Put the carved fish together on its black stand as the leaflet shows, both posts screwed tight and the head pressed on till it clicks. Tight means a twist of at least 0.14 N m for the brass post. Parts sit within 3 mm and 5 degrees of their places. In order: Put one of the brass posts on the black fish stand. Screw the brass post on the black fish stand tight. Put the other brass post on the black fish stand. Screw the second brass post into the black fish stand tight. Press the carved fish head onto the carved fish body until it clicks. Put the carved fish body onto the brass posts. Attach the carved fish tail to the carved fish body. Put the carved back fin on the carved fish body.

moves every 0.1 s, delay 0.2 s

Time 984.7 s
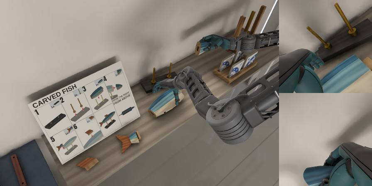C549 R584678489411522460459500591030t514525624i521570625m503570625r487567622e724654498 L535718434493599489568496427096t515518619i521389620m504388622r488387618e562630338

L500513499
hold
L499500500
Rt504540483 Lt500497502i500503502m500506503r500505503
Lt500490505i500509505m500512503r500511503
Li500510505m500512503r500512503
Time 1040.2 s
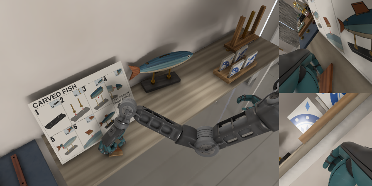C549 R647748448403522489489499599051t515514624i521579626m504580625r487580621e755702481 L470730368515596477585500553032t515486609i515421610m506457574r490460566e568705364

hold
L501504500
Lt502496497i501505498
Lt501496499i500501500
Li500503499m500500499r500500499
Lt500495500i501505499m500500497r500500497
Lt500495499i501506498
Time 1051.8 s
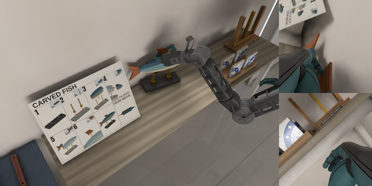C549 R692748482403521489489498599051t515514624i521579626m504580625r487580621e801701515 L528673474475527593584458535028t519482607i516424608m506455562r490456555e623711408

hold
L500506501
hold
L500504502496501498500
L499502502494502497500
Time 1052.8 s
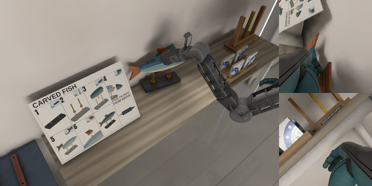C549 R693748482403521489489498599051t515514624i521579626m504580625r487580621e801702515 L528673474481538590583457535028t516483607i516424608m506455562r490456555e617707408

hold
L501503500
hold
hold
L501503499499499500500
L501503499499497500500
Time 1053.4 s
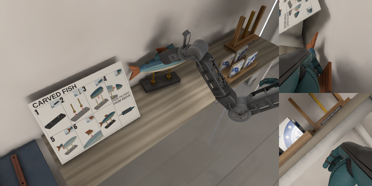C549 R692748482403521489489498599051t515514624i521579626m504580625r487580621e801702515 L528673474482540590583457535028t517483607i516424608m506455562r490456555e617706408

L501505499
L501507499
L501508499
L501509500499500500500
L501509500
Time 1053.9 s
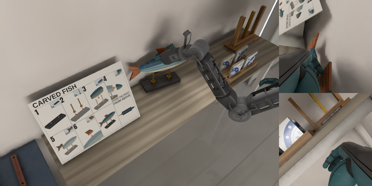C549 R692748482403521489489498599051t515514624i521579626m504580625r487580621e801702515 L528674474480540589583458538028t518483607i517424608m506455562r490456555e617707408

hold
hold
L501507499498500499500
L502505499497500499500
hold
hold
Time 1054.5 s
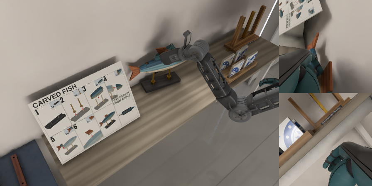C549 R692748482403521489489498599051t515514624i521579626m504580625r487580621e801702515 L528674474480541589583458538028t519483607i517424608m506455562r490456555e617706408

hold
L501505499499501500500
hold
L501507499
L501509499
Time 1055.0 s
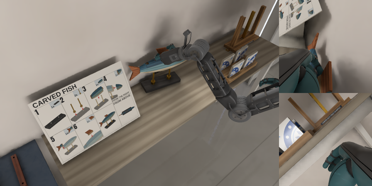C549 R692748482403521489489498599051t515514624i521579626m504580625r487580621e801702515 L528674474481542589583459538028t518483607i517424608m506455562r490456555e617706408

L501511499
L501511500
L501511501
hold
hold
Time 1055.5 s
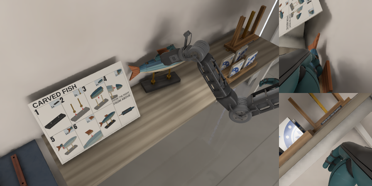C549 R692748482403521489489498599051t515514624i521579626m504580625r487580621e801701515 L529674473480542589583459537029t520484608i517425608m506455562r490456555e617707407

L500508501495503497500
L499506502491505496500
L499504503490505496500t497491498i501507498
L499503503491505496500
L499504502492504497500
L500505501494503498500
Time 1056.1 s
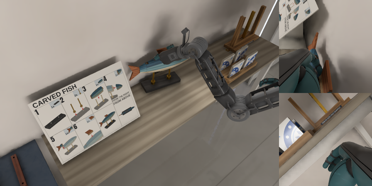C549 R692748482403521489489498599051t515514624i521579626m504580625r487580621e801702515 L528674474488552585584460536029t520484608i517424608m506455562r490456555e612702407

L500506500496502498500
hold
hold
L501505500498501499500
L501504500496502499500
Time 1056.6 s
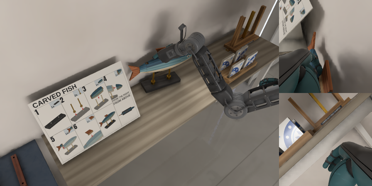C549 R692748482403521489489498599051t515514624i521579626m504580625r487580621e801702515 L528675474493558581584460536029t520484608i517425608m506455562r490456555e609699408

L501504501496502498500
L501503500497502498500
L501503500
hold
L501503500499500500500
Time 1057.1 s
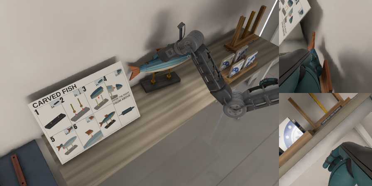C549 R692748482403521489489498599051t515514624i521579626m504580625r487580621e801702515 L529675474497562579585460535029t520484608i517424608m506455562r490456555e608697408

hold
hold
L500503501501502501500
L499503502503503503500
L499502503505503503500
L500502503505503503500
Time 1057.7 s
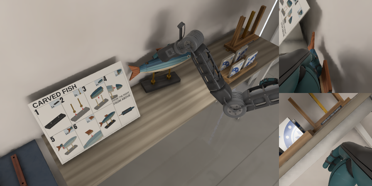C549 R693748482403521489489498599051t515514624i521579626m504580625r487580621e801702515 L528675474497560580586461532029t520484608i517424608m506455562r490456555e608698407

L500502502503503502500
hold
hold
L501502500499498500500
L502502500498497499500
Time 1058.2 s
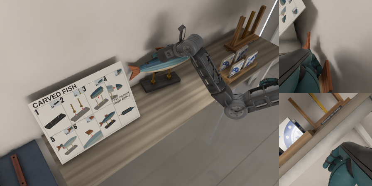C549 R693748482403521489489498599051t515514624i521579626m504580625r487580621e801702515 L528674475499556583588462527029t519484608i517424608m506455562r490456555e609699407

L502502500497497499500
L501502500497497499500
L502502499498496499500e498499497
L502502499498497500500
L501504499498498500500
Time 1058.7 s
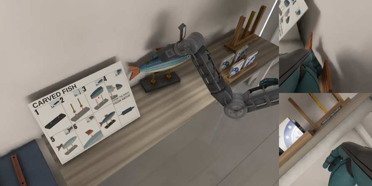C549 R693748482403521489489498599051t515514624i521579626m504580625r487580621e801702515 L528674474496559580586461533029t519484607i517424608m506455562r490456555e608698407

L501506500
L501508500
L501509500
L501509500
hold
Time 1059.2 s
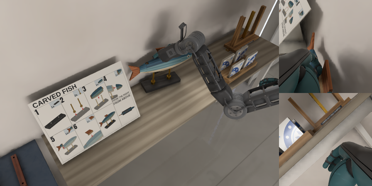C549 R692748482403521489489498599051t515514624i521579626m504580625r487580621e801702515 L528675474493560580585462536029t521484607i517424608m506455562r490456555e609699406

hold
L502507499498501499500
L502505498498502498500
L502505499498502499500
hold
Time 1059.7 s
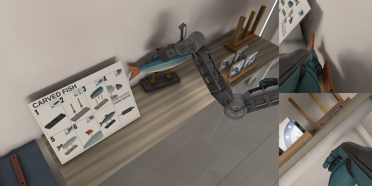C549 R692748482403521489489498599051t515514624i521579626m504580625r487580621e801702515 L529675474495561579586462535029t521484607i517425607m506455562r490456555e608698406

hold
L501505500
hold
L500505501501501500500
L500505501503502502500
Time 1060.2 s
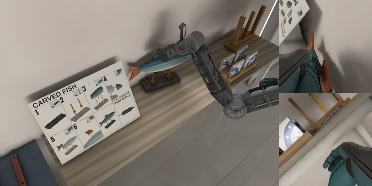C549 R692748482403521489489498599051t515514624i521579626m504580625r487580621e801702515 L529675474496562579586462534029t521484608i517424608m506455562r490456555e608698406

L500504501504503502500
L499504502504503502500
L499503502504502502500
L499503502503502502500
hold
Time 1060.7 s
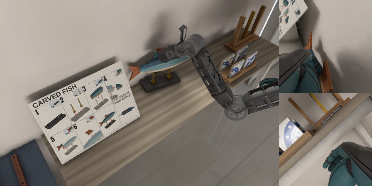C549 R693748482403521489489498599051t515514624i521579626m504580625r487580621e801702515 L528675474497556583588463528029t520484608i517424608m506455562r490456555e610700405

hold
L501503500499498500500
L501502500499496500500
L501501500498495500500
L502501499498496500500
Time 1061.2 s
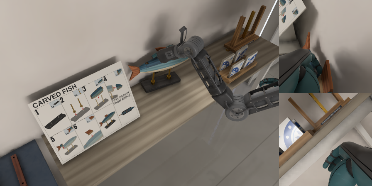C549 R693748482403521489489498599051t515514624i521579626m504580625r487580621e801702515 L528675474496555583589464528029t520484608i517424608m506455562r490456555e610701406

L501501499498497500500
hold
hold
L500502500499500499500
L501502500498499498500
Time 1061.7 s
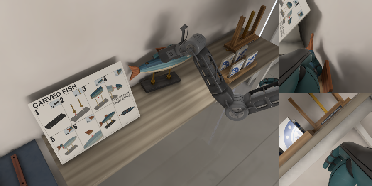C549 R693748482403521489489498599051t515514624i521579626m504580625r487580621e801702515 L529674474492557582587464534029t519484608i517424608m506455562r490456555e610700406

L501503500498499498500
L500505500
L501508500
L501509500499500500500
hold
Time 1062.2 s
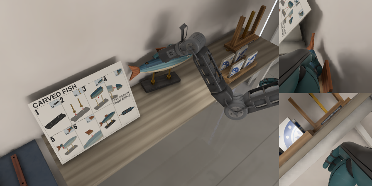C549 R692748482403521489489498599051t515514624i521579626m504580625r487580621e801702515 L529675474493559581586463535029t520484608i517424608m506455562r490456555e610700406

hold
L501505501
L501502501
L501499501
L500497501
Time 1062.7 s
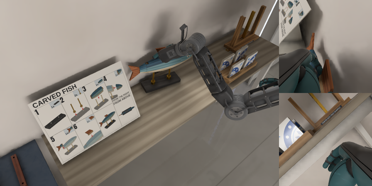C549 R692748482403521489489498599051t515514624i521579626m504580625r487580621e801702515 L529675474493559580586463535029t521484607i517425607m506455562r490456555e609700406

L500497500
hold
hold
L500500500t501492497i500507498
hold
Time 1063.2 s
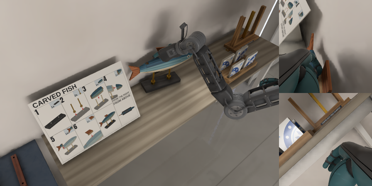C549 R693748482403521489489498599051t515514624i521579626m504580625r487580621e801702515 L529674474493559580586463535029t517484608i517424608m506455562r490456555e609699407

L500499500501500499500
L500498499
L501499498502499498500
L501500498503498497500
hold
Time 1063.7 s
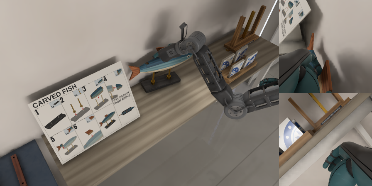C549 R693748482403521489489498599051t515514624i521579626m504580625r487580621e801702515 L529673474493559581585462535028t519482607i516423608m506455562r490456555e609699407

hold
hold
L500500499502500501500
L500501499504501502500
L500502499504501502500
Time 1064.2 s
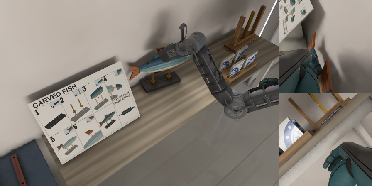C549 R693748482403521489489498599051t515514624i521579626m504580625r487580621e801702515 L529673473493556583584459535028t519482607i516423608m506455562r490456555e609699407

L500502500503501501500
L500502500
L500503500
L500504500
L501505500
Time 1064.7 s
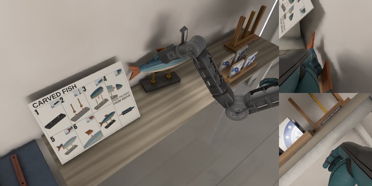C549 R693748482403521489489498599051t515514624i521579626m504580625r487580621e801702515 L529674473493552585585459532028t520482607i516423608m506455562r490456555e611702407

L501505500
hold
hold
L500501501
L500498501t496494498
L501496500499500501500
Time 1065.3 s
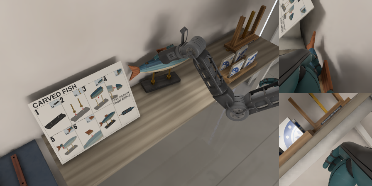C549 R692748482403521489489498599051t515514624i521579626m504580625r487580621e801702515 L529674473493552585585459532028t522482607i516423608m506455562r490456555e611702407

L500495500498500502500
L500495500497501503500
L500496501496501504500
L500497501495501504500
L500498501495501504500
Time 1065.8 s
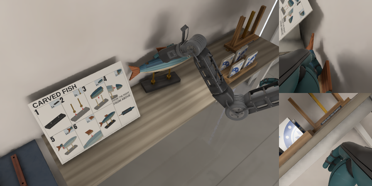C549 R693748482403521489489498599051t515514624i521579626m504580625r487580621e801702515 L529672473492554584587463532028t519482607i516423608m506455562r490456555e610700406

hold
hold
hold
L500501500
L500502500500499500500
L500503500
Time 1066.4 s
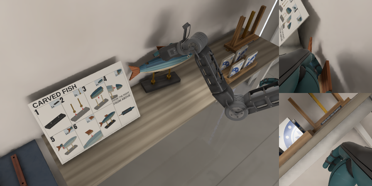C549 R693748482403521489489498599051t515514624i521579626m504580625r487580621e801702515 L529672474490558581589468533028t519482607i516423608m506455562r490456555e610700406

L500504500
L500504500
L500503500
L500502500
hold
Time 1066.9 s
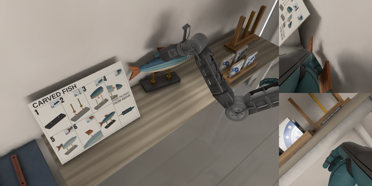C549 R693748482403521489489498599051t515514624i521579626m504580625r487580621e801702515 L529673474490558581589468534028t518482607i516423608m506455562r490456555e610701405

hold
hold
L501500500500500499500
L502501500501499498500
L501502500502499497500
L501503500502500497500
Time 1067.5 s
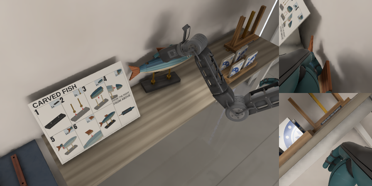C549 R693748482403521489489498599051t515514624i521579626m504580625r487580621e801702515 L529674473490558581588467534028t518482607i516423608m506455562r490456555e611701406

L500502500502500497500
L500502500502500497500
L499502500502500497500
L499503500502500498500t500494499
L500503500501500498500
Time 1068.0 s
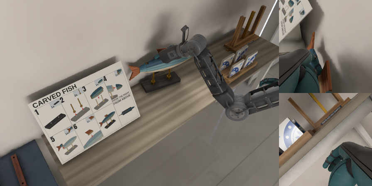C549 R693748482403521489489498599051t515514624i521579626m504580625r487580621e801702515 L529675474493555583586461533028t518482607i516423608m506455562r490456555e611701407

L500503499501500498500
hold
L500501500
hold
hold
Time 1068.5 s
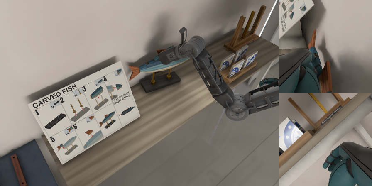C549 R693748482403521489489498599051t515514624i521579626m504580625r487580621e801702515 L529676473494554584585458533028t518483607i516424608m506455562r490456555e611702407

L500502500
L500503500501500500500
L500504500
L500504500501500500500
L500504500502500500500
L501504500
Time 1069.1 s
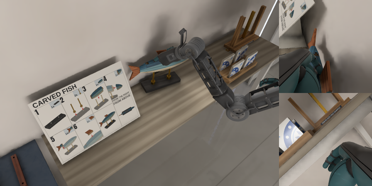C549 R693748482403521489489498599051t515514624i521579626m504580625r487580621e801702515 L529677473494553585585458532028t518483607i516424608m506455562r490456555e612703406

L501505500
hold
L501504501
hold
Lt501492498
L501502501
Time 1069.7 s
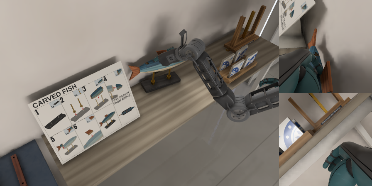C549 R693748482403521489489498599051t515514624i521579626m504580625r487580621e801702515 L529678473494552585585458532029t519484608i517425607m506455562r490456555e613703406

L501501501t501494499i500504499
Lt500498500i500502500
Lt499501500i500499500
Lt499504502i500497501
Lt499505503i499496502
